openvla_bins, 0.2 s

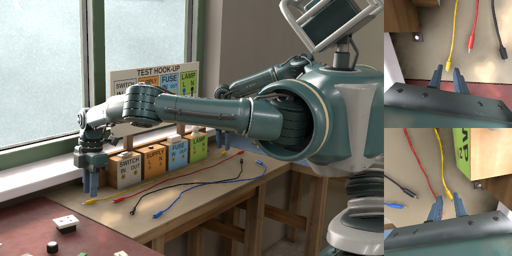R 121 69 1781, 3 94 33, -80 -18 58, 26. L -288 178 1314, -7 97 23, 65 22 -73, 26. Base. Camera 554, 3 -97 -25

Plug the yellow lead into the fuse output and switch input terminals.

127 141 131 128 128 128 60 130 142 133 128 122 125 60 128 128 128
